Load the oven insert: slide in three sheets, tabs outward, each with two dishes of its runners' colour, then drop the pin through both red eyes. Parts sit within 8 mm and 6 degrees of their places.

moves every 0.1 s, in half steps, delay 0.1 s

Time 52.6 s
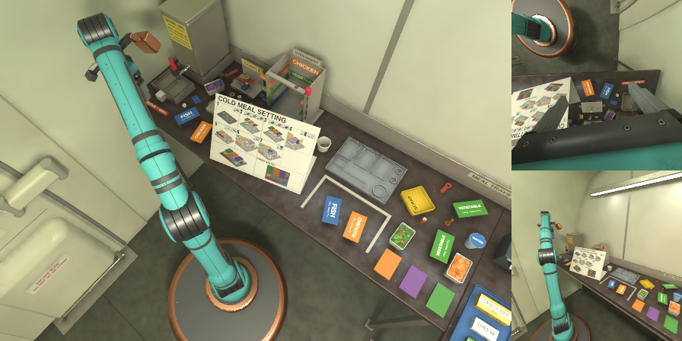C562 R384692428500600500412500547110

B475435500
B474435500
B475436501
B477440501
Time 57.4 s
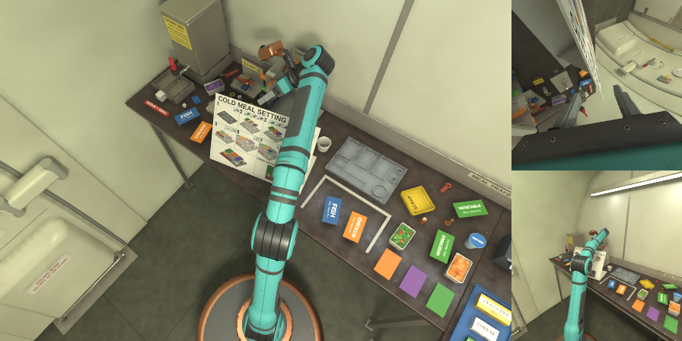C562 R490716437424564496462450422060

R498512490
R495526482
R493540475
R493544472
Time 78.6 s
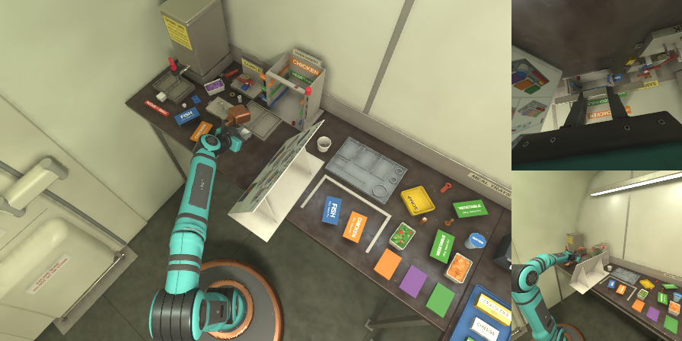C562 R473762435554553566422500563035

R551528497
R528514498
hold
R503500500
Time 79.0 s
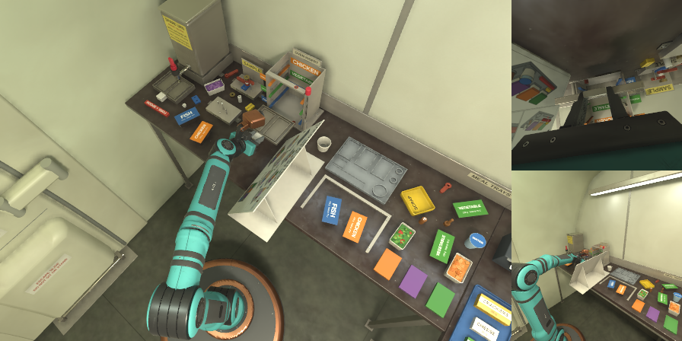C562 R483768434553553566422500563035

hold
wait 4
R499496499
R499496499501500499500
hold
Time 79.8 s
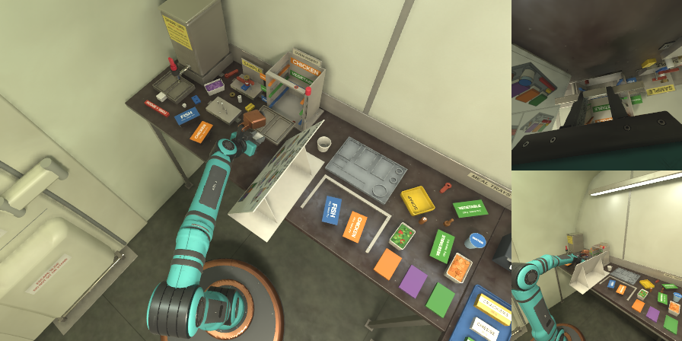C562 R484769434553553566422500563035

hold
hold
R509512508
R517526517
R527538529
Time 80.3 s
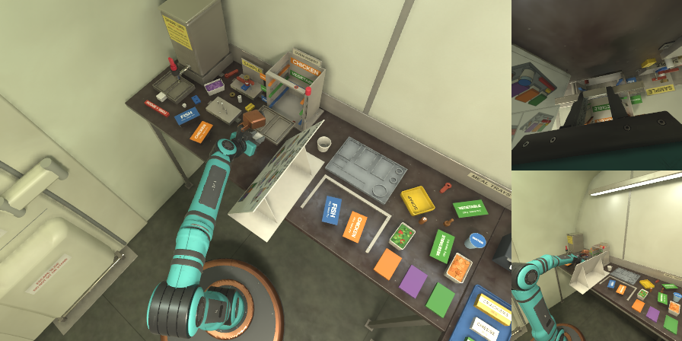C562 R484769435554553566422500563035

R532536536
R534526540
R535514542
R535504542
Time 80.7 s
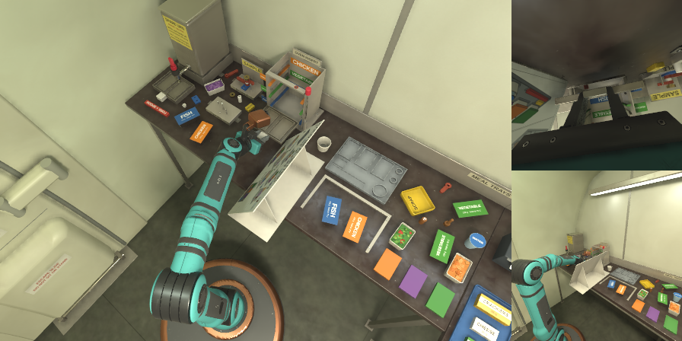C562 R489776441554553566422500563035

R535498542
R534498540
R532500536
R524506527
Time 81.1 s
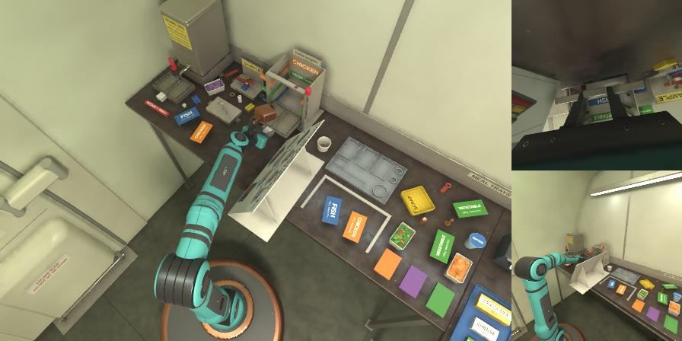C562 R494777448554553566422500563035

R517510517
R510516509
R506520505
hold
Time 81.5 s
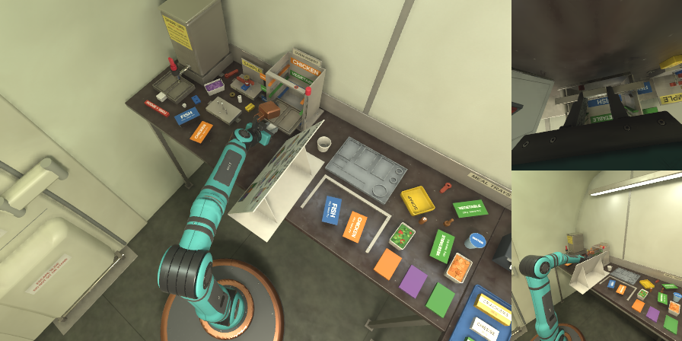C562 R498778452554552566422500563036

R501512501497500503517
R501506499497500503500
hold
hold
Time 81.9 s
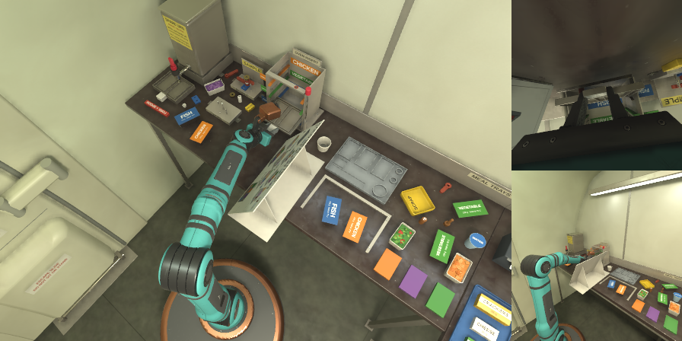C562 R498780453554552567422500563036

hold
hold
hold
R499496499
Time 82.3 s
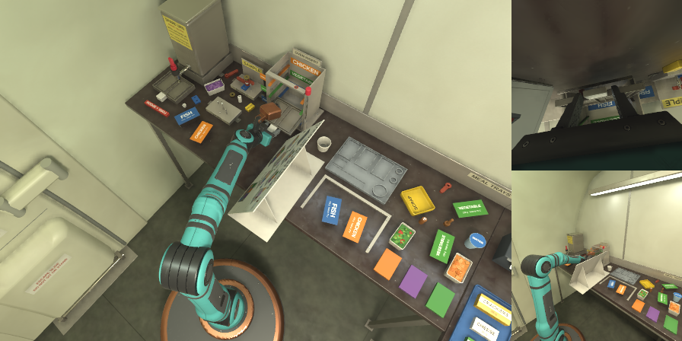C562 R499781453553553566422500563053

hold
hold
hold
R491474486
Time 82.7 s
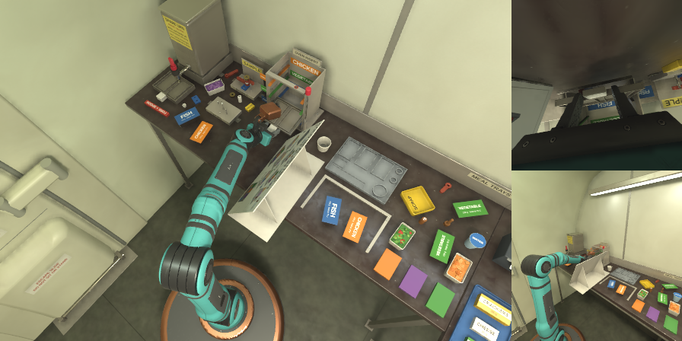C562 R498781453553553566422500563053

R477450477
R449430479500502500500
R420428494500506500500
R392430514499508501500
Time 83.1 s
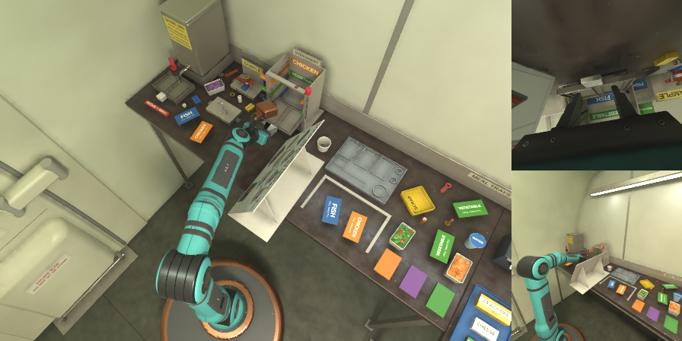C562 R493773450554553566423500563053

R371430525499512501527
R357436529499512501500
R350444530499514501500
R345458531499516501500
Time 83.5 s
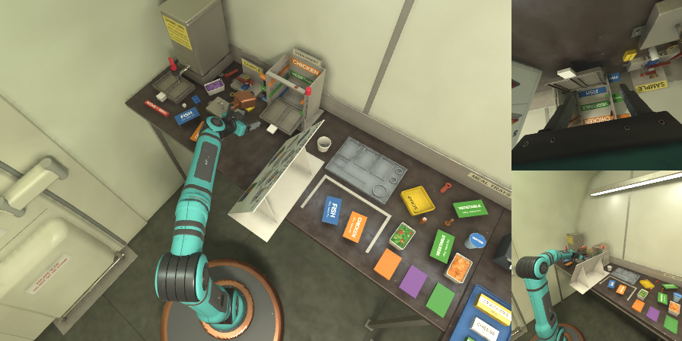C562 R472762454558554562427500568080

R343470532499518501500
R340484532497520503500
R340494532497520503500
R340506532497520503500
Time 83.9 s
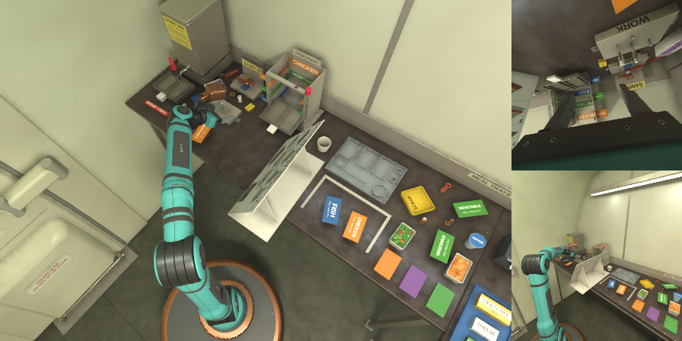C562 R446758460563555554435500576080

R340514532499518501500
R343520532499516501500
R346526532499514501500
R353530530500512503500
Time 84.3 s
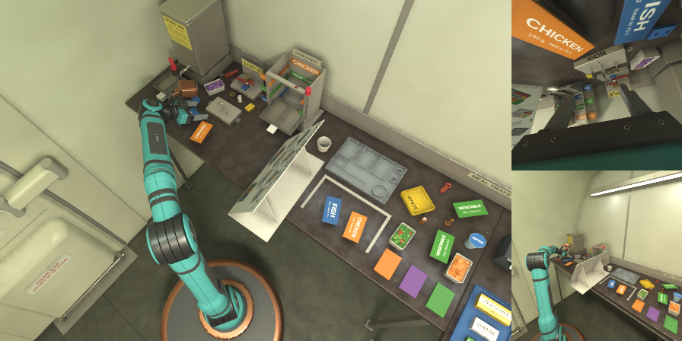C562 R419760465568556547443500582080

R367532527500510503500
R396526521499508501500
R430518513499506501500
R463508505
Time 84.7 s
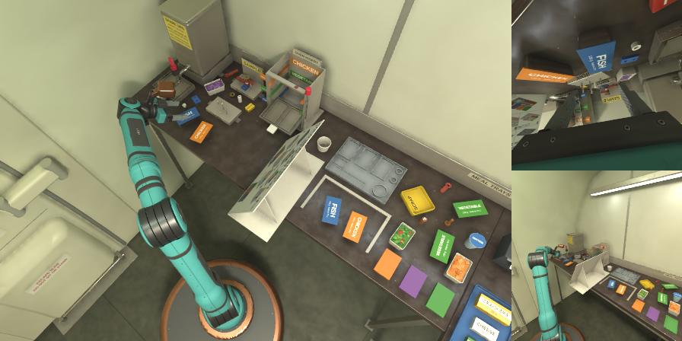C562 R397766470570557542448500586080

hold
hold
R501496499
hold
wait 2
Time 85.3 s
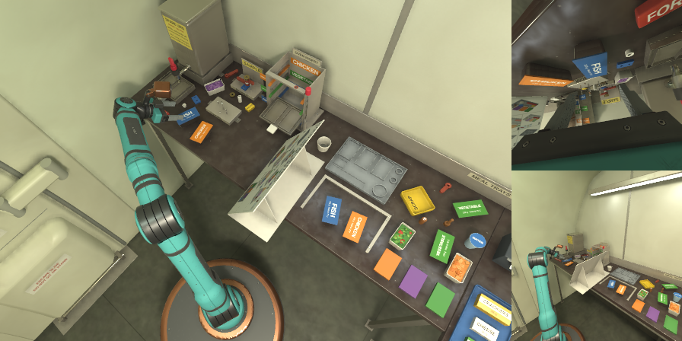C562 R394767471570557542449500586080

hold
R503496497
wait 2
R506514500
R510532504500502500500
R515552508
R513560509
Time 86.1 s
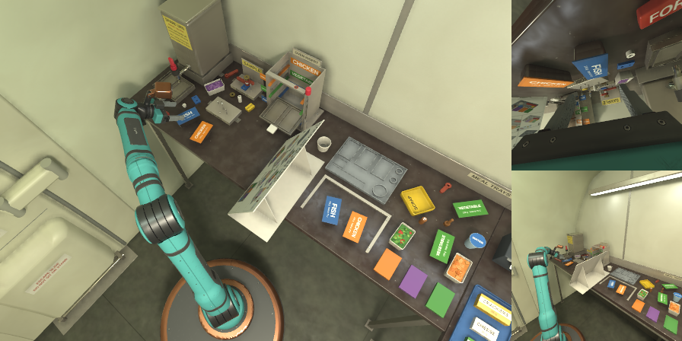C562 R395769471571557542449500586080

R510562506500502500500
R507558504
R507548501
R506534500
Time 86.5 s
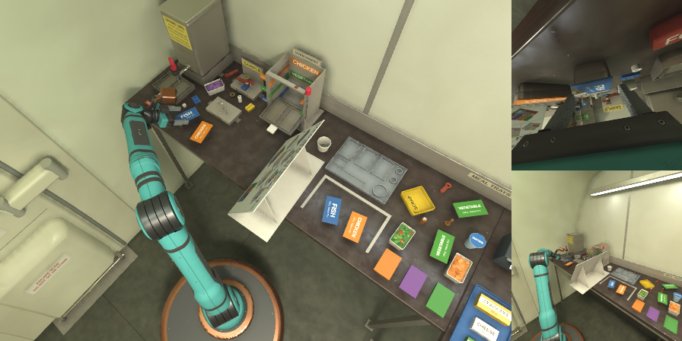C562 R397779473571557541450500587080

R504518498
hold
hold
R500498497500500500474
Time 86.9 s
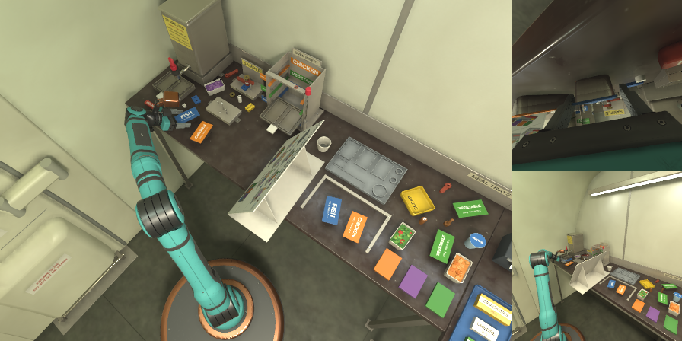C562 R398784473571557541450500587080

hold
hold
hold
hold
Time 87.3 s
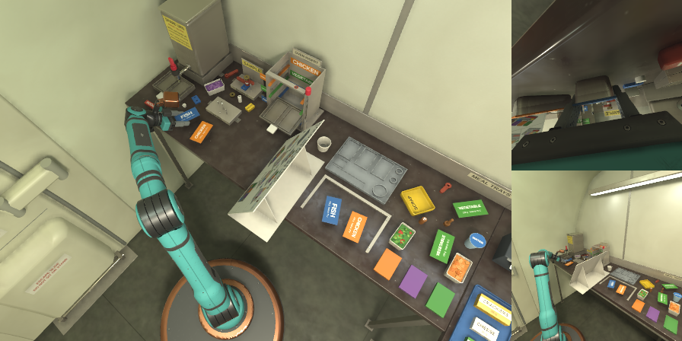C562 R397784473571557540450500587056

hold
R501470499500500500497
R503440497
R504406496
R512392492
R539392486
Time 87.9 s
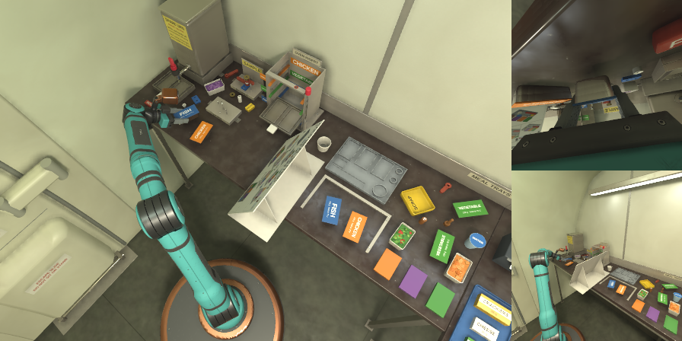C562 R398777473571558540450501587056

R574406477501498499500
R610428466504492498500
R634452461505486497500
R648474457505480494500
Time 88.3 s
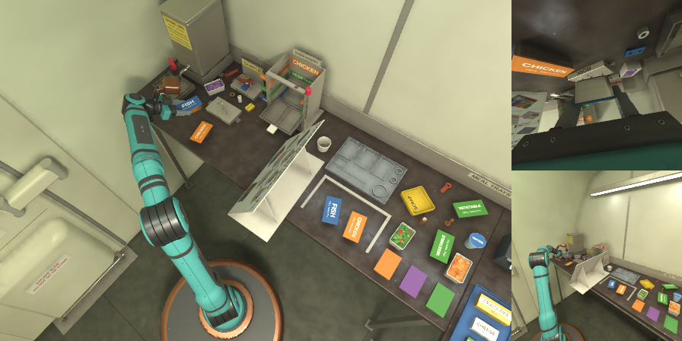C562 R407762470571557541449500586056

R650488457507476493500
R652494455507476493500
R652494455507476493500
R652494455507476493500
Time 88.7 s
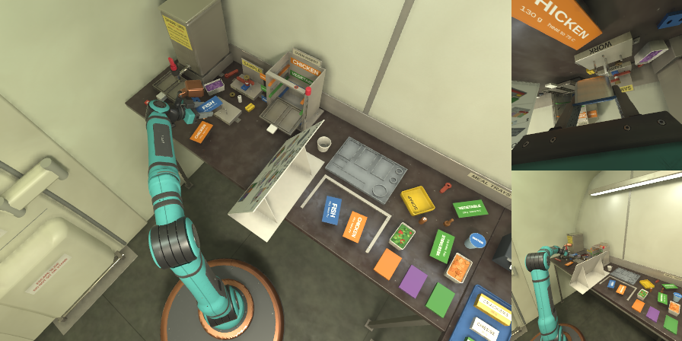C562 R432759464567553552439499579056

R652496455507474493500
R652502455505476494500
R650508454505478494500
R639522457504484496500
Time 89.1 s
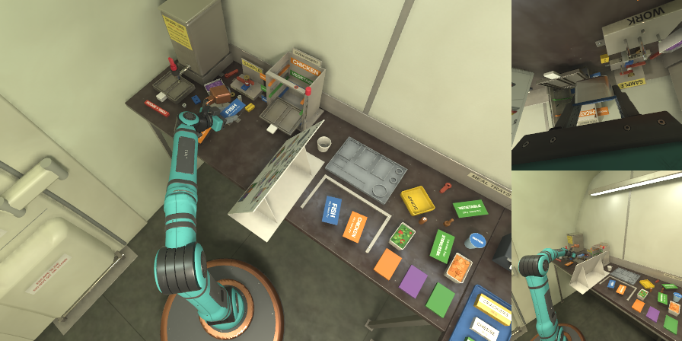C562 R458758457560549563428500570056

R621532463504488496500
R592536472
R561530479
R533518487
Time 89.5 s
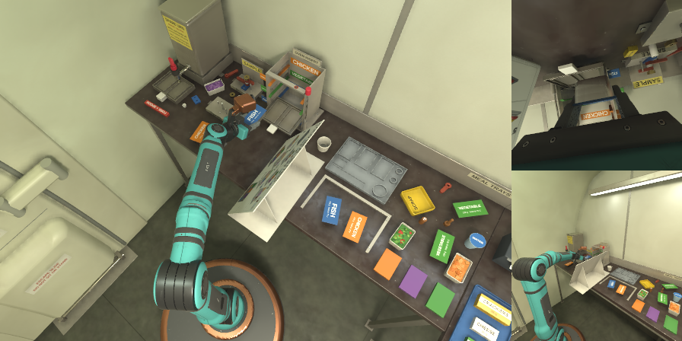C562 R479763451556547569423500563056

R514508493
hold
hold
hold
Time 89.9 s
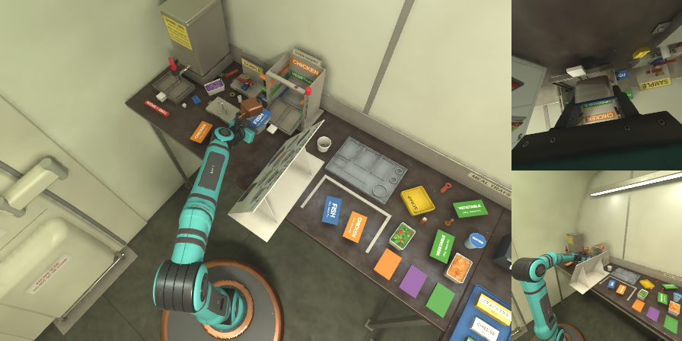C562 R483766450556546569423500563056

hold
R512510513
R526522531
R543532551
R549530562
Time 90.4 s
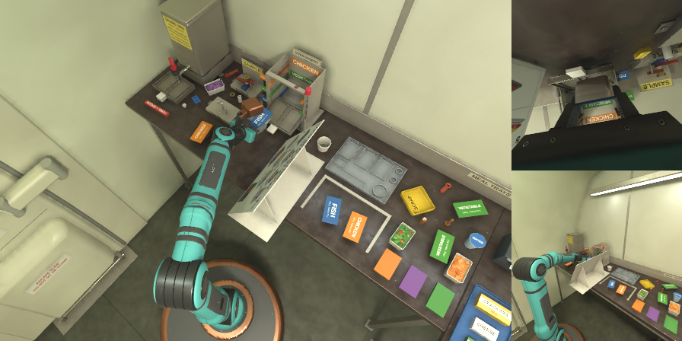C562 R485768452556546568423500563056

R554518566
R553504563
R549494557
R541490547
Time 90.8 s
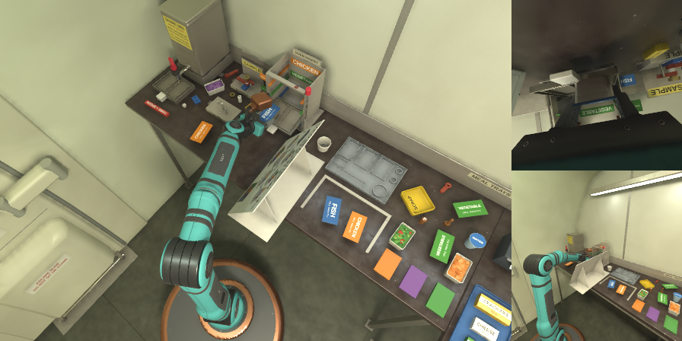C562 R493772463556547568423500563056

R532494536
R524498527
R516508515
R509514508
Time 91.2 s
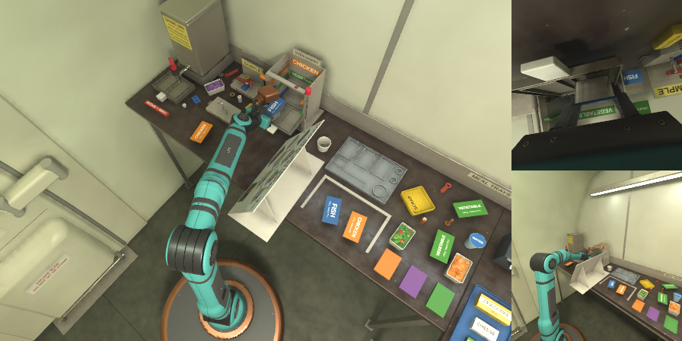C562 R499772470556547568423500563056

hold
R501506499503500500510
R500500497
hold
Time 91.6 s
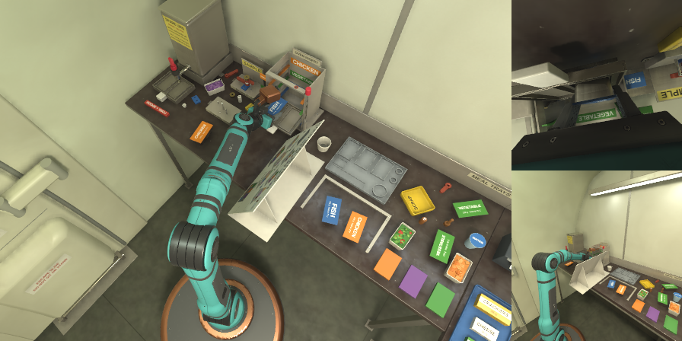C562 R500774471556546569423500563066

R500498497500500500500
hold
hold
hold
R486482480
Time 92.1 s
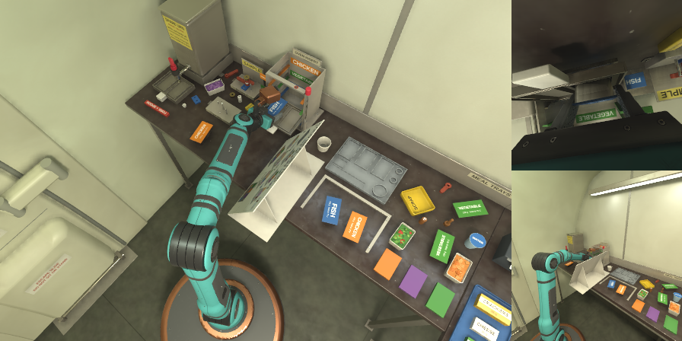C562 R500774471556546569423500563066

R469464459
R452444436
R447432427500498500500
R466418427
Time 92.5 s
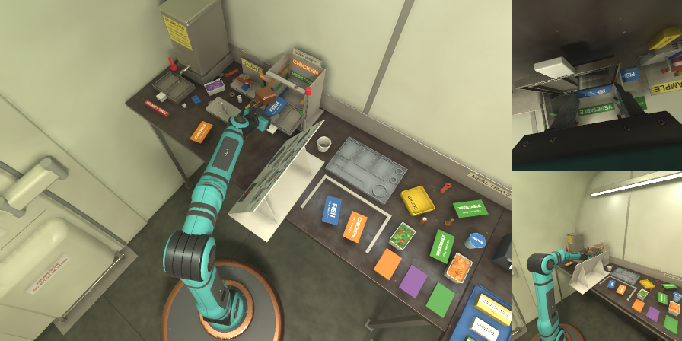C562 R495768465556546569423500563066

R493402430499496501514
R520386429497494503500
R534370428496492502500
R539360425497492500500
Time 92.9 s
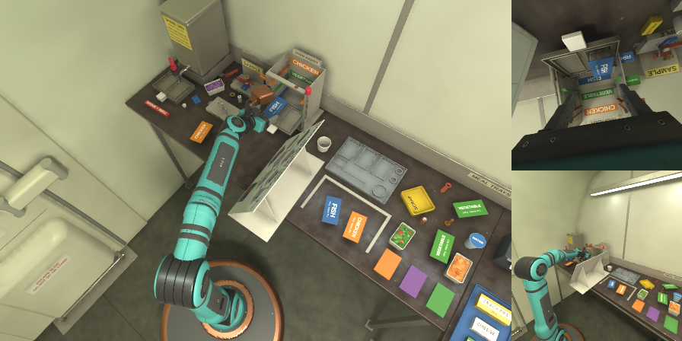C562 R494752453554547570421500561080

R541358424497492500500
R539358423499492501500
R539360423499492501500
R543366415499492501500
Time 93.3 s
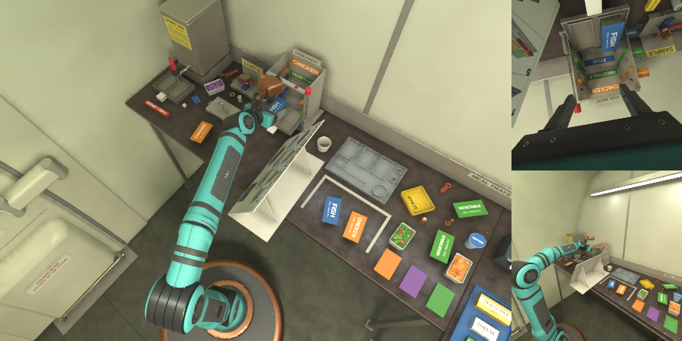C562 R501729441550548571418500558080

R548374406497490500500
R556392395497490500500
R561408383497488500500
R567434373496488502500
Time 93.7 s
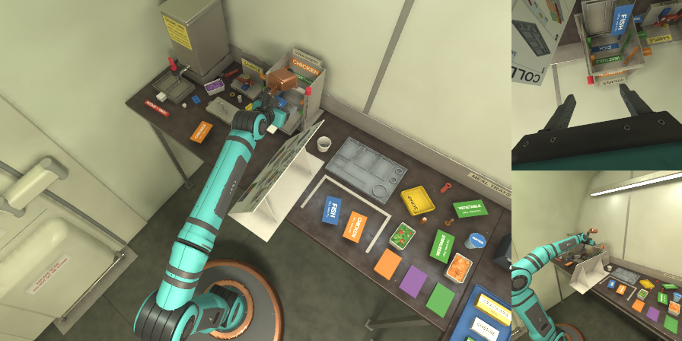C562 R509709425546550573415500553080

R572454364496488502500
R572480361496488502500
R571502362497488500500
R570526364497488500500
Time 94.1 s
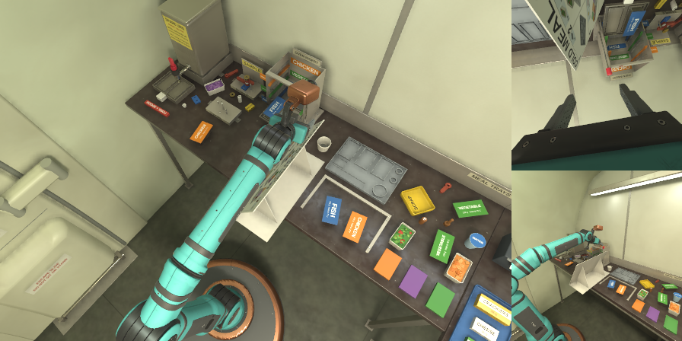C562 R521702403540552575411500546080

R568546368496488502500
R565572376496488502500
R560594387496488502500
R553616400496490502500
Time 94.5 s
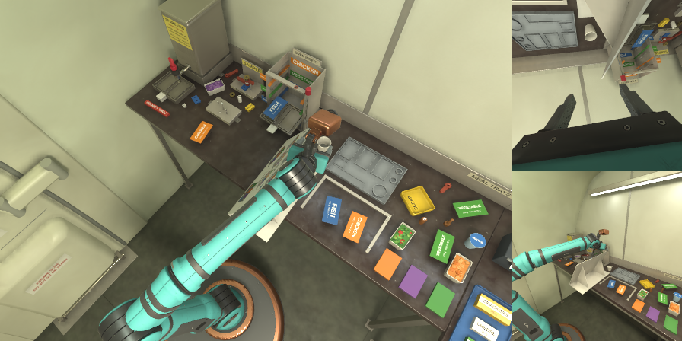C562 R533710381534554577408500540080

R547628411496492502500
R542638420496492502500
R539642423496492502500
R539642425496492502500
